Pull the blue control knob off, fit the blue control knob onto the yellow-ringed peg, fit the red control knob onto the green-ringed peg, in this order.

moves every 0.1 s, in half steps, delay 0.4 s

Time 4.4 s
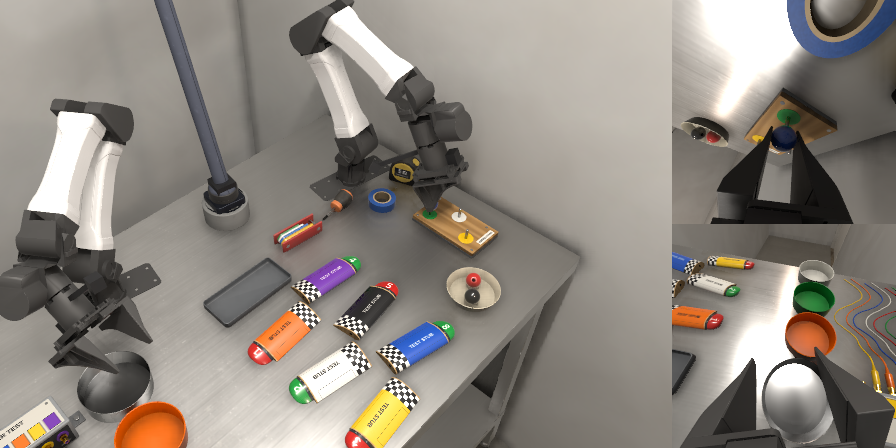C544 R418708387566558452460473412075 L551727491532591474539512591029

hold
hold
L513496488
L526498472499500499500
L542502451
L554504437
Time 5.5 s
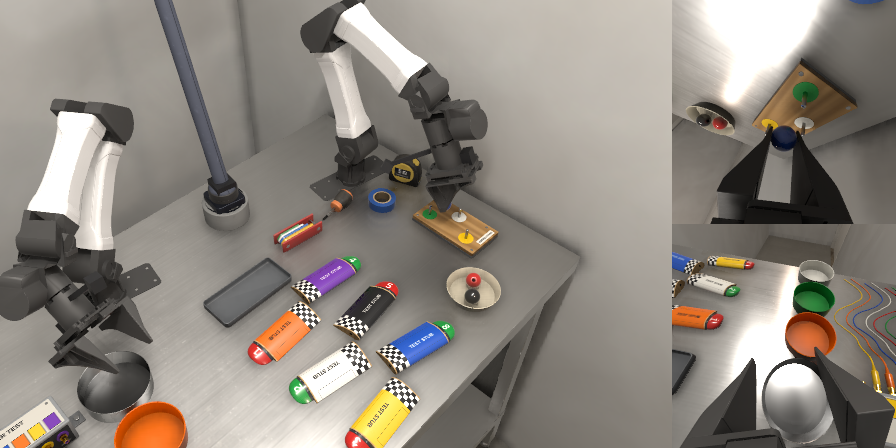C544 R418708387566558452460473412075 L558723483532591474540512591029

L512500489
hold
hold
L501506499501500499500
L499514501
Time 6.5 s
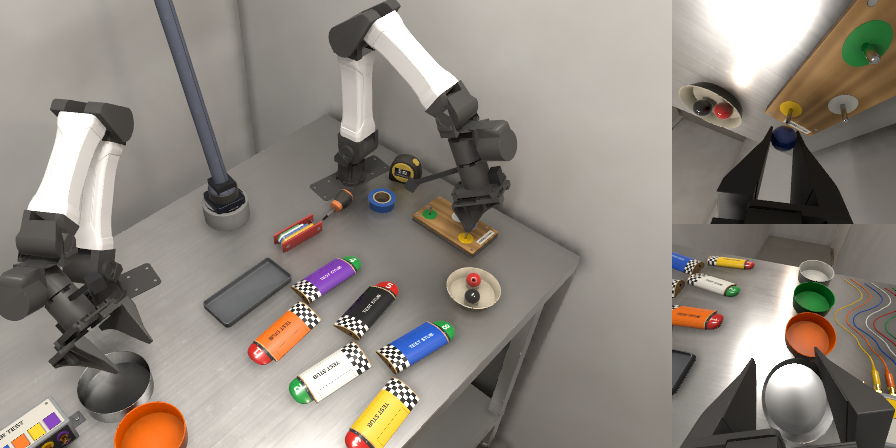C544 R418708387566558452460473412075 L568725472532591474540511591029

hold
L499504499501500501500
hold
hold
L500508500
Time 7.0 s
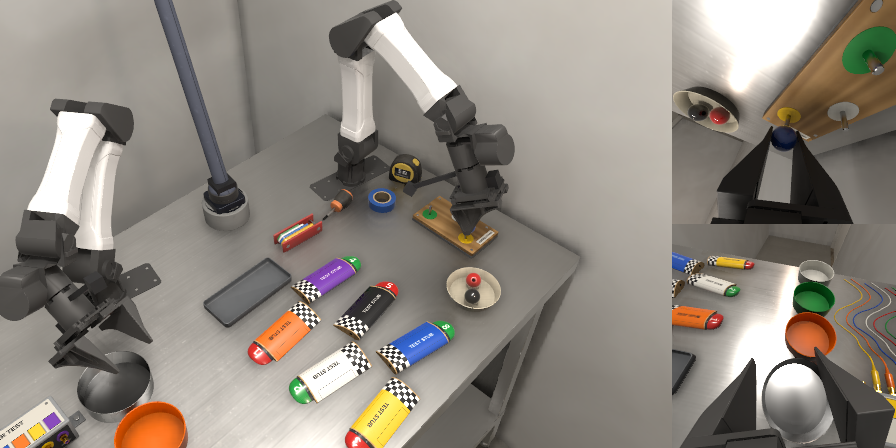C544 R418708387566558452460473412075 L568727473533591475540511591029

L500514500
L500518500499500501500
L500518500
L499520499
L497518500
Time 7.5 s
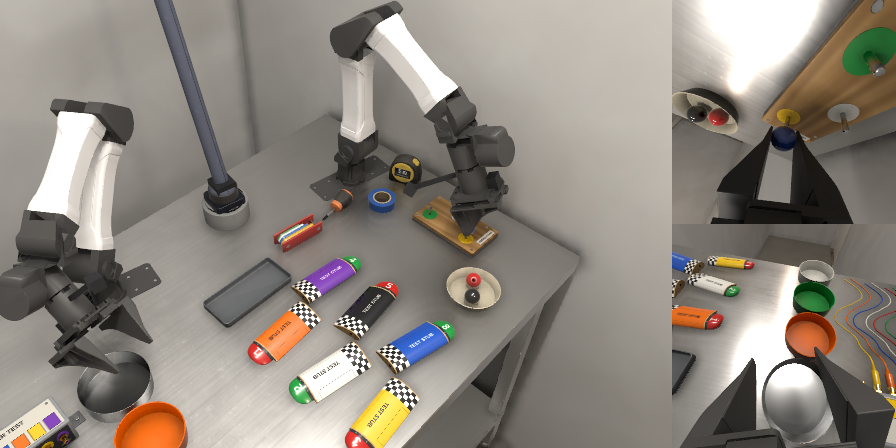C544 R418708387566558452460473412075 L568728473532591475540511591029

L499516501
hold
hold
L500508500
L500502500500500500515
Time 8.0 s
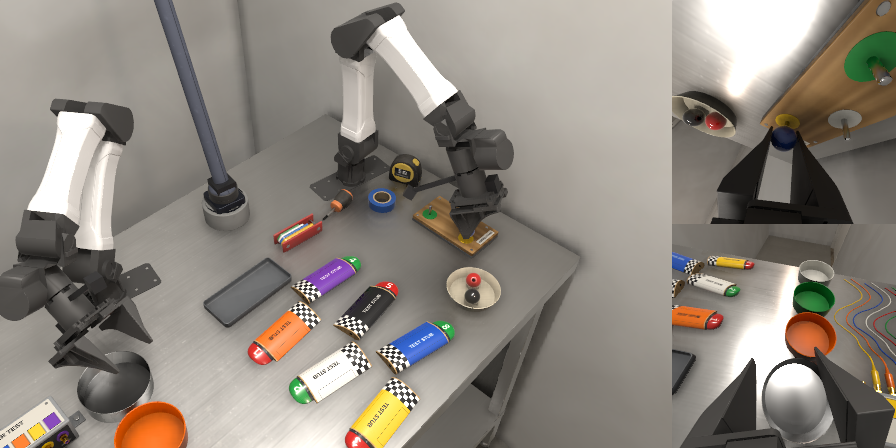C544 R418708387566558452460473412075 L568730473532591474540512591029

L499502499
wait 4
L500488500499500499500
L499474499
L496456496499506499500
L495442491501514499500
L492426483504524499500
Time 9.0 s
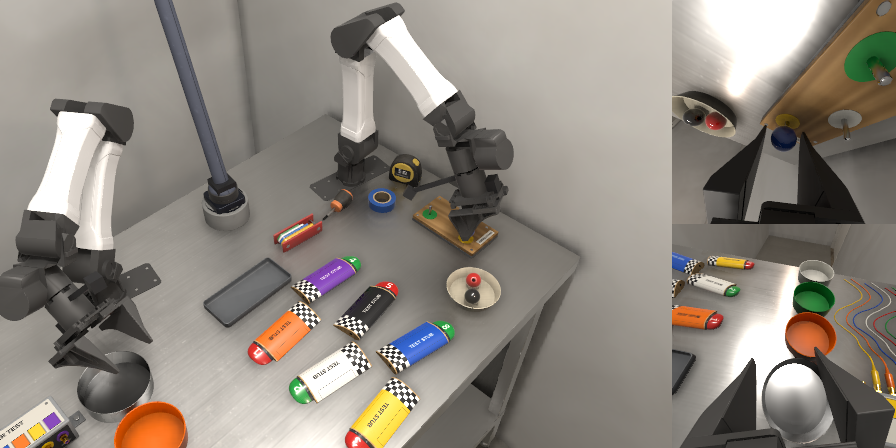C544 R418708387566558452460473412075 L568730473533591474540511591044

L492416474508534500503
L494416465513544499500
L495428457514552497500
L497452453514558497500
L497476450513560499500
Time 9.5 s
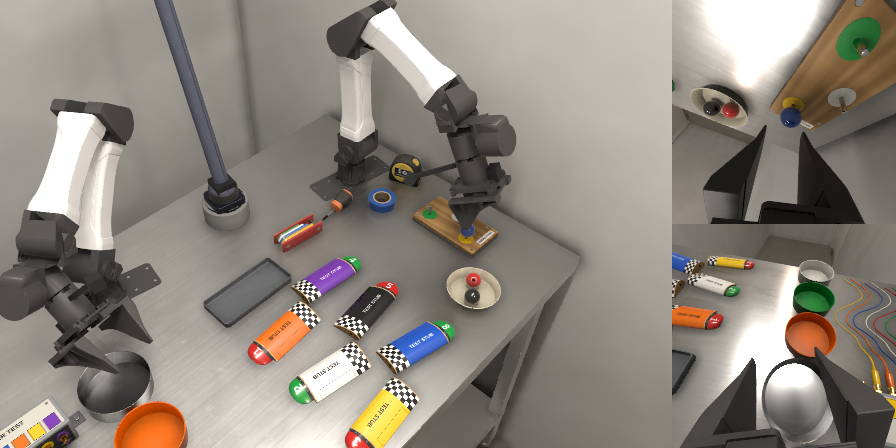C544 R418708387566558452460473412075 L567720471531591473547510587044

L498502449513562499500
L497522448511562497500
L497548450510560499500
L497570453509556497500
L499582459507550499500
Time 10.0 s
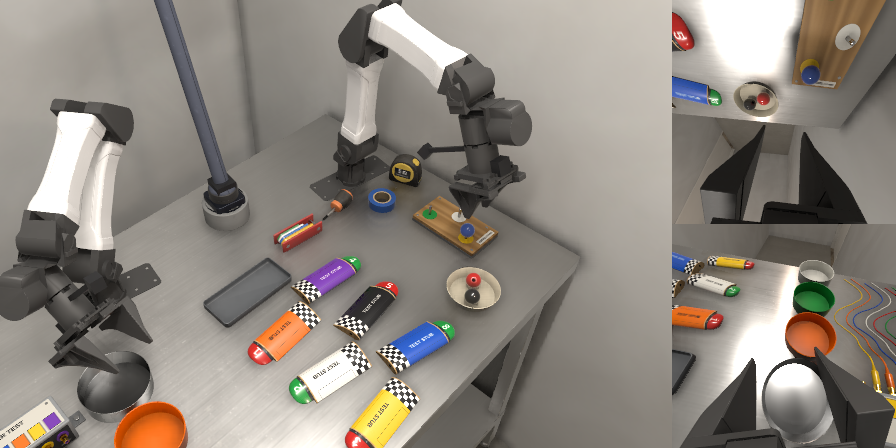C544 R418708387566558452460473412075 L566704461520594471580501560047

L498580466504540499500
L499564476503528500500
L499546484503520500500
L500526492
hold
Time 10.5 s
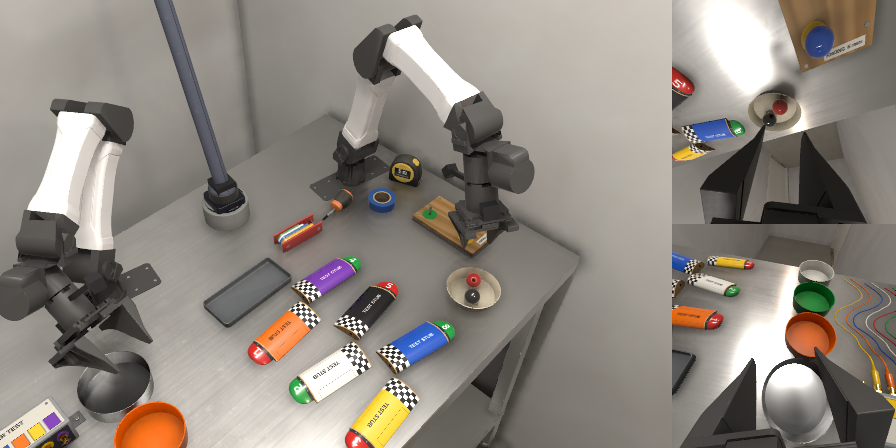C544 R418708387566558452460473412075 L566717450508596473599496514047

hold
hold
L497512497
L497520497500500500496
L499528499
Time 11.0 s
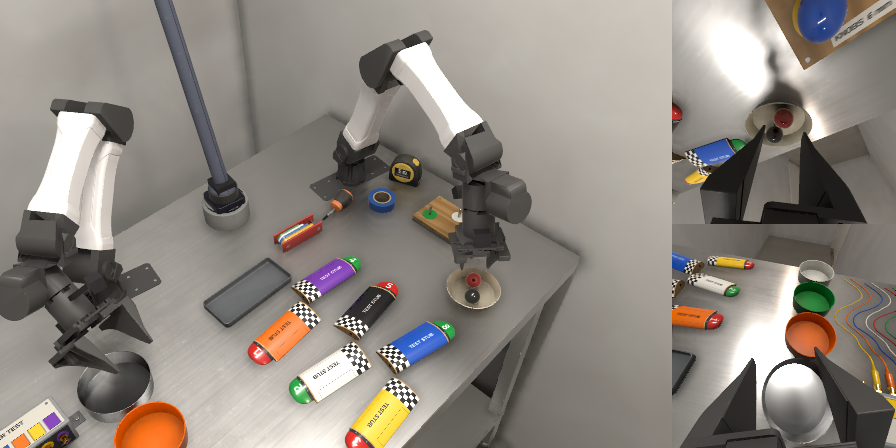C544 R418708387566558452460473412075 L566726446505596473600495500047

L500536497
L500538494503500500500
L500536494
L500526494
L500518497
hold
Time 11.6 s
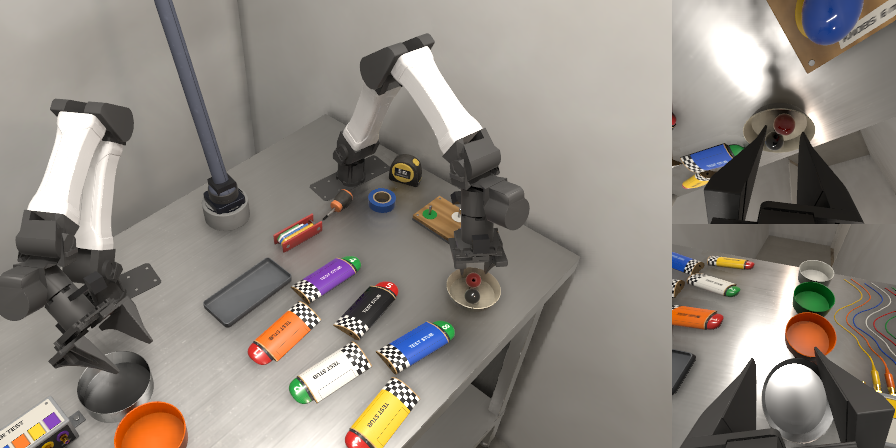C544 R418708387566558452460473412075 L566730446505596473600495500043

hold
hold
L499506499500500500460
L499506499500500500460
L499506501501500501466
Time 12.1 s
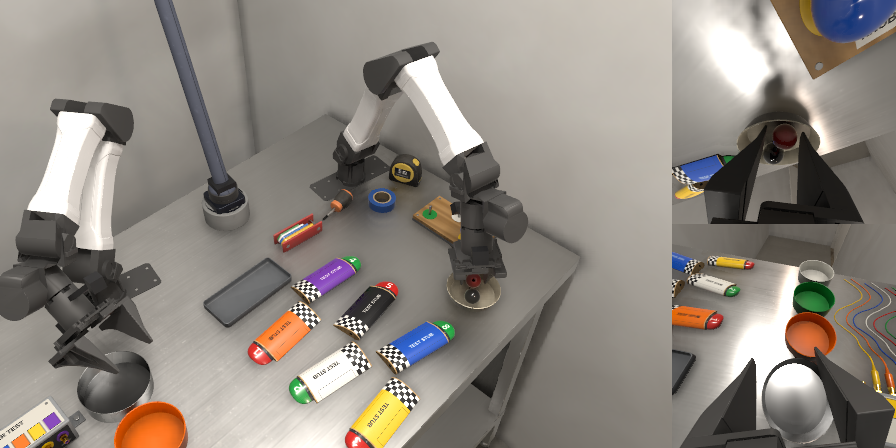C544 R418708387566558452460473412075 L567735445505596474600495500043

hold
L497494500500500500500
L500476500
L501454499499500499500
L503434497
L503432500
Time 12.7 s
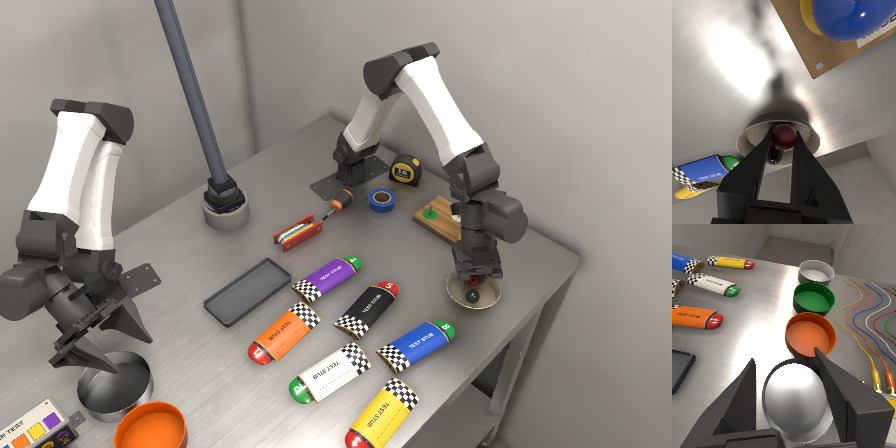C544 R418708387566558452460473412075 L567735444505596473600495500029

L503446500
L501466501
L501482501
hold
hold
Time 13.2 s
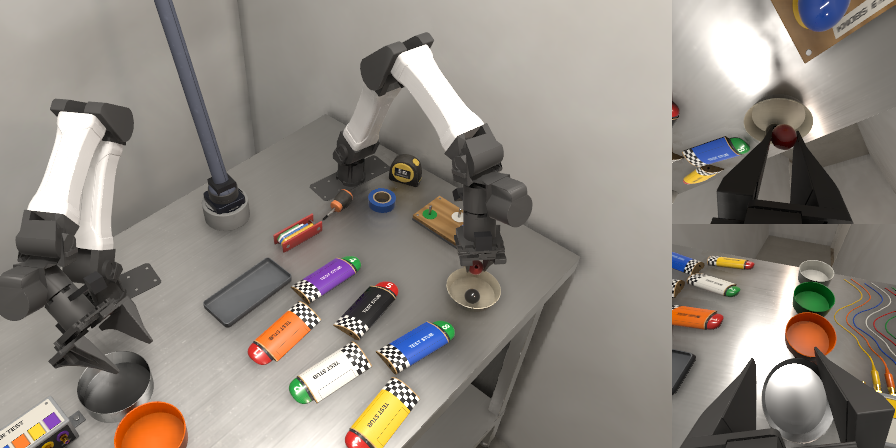C544 R418708387566558452460473412075 L567724445505596473600494500029

hold
R508494506496494504500 L499488499494494503500
R521490513491488508497 L493484498493486510500
R535484522486478514500 L483484500491476517500
R548482529480470519500 L472482502488468525500
R560478537474464522500 L463478499487460532500
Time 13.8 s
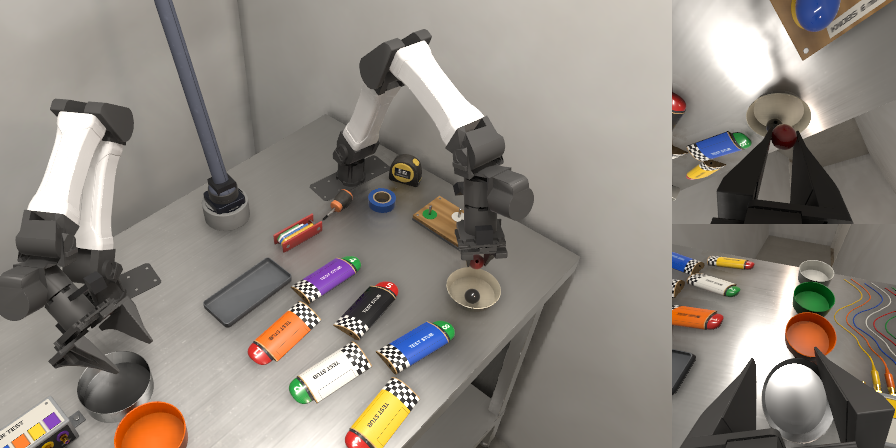C544 R418708387566558452460472412075 L567722445505596473600495501029

R567476541473460524495 L460474496484454538500
R571478545470458523500 L458472494485452542500
R571480545470458523500 L458470494485452545500
R574482548467454523500 L458468494486454546500
R575476550464454521495 L456468495491454548500
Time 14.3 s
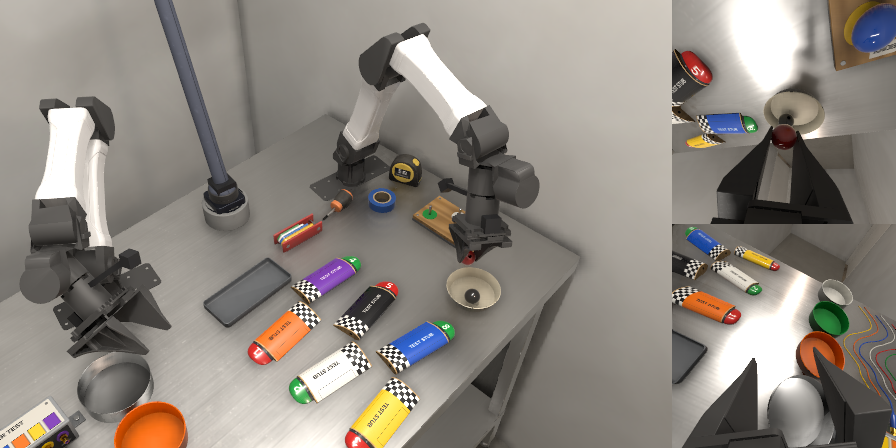C544 R430704394568560458486455412067 L561718445494593464595516525029

R581474553461452518500 L456468495493456551500
R584476555460452516497 L456468495495458552500
R585474557457450513500 L456468495496460554500
R585472557457450510497 L456468495499462554500
R588470560457450508500 L456466495500464555500
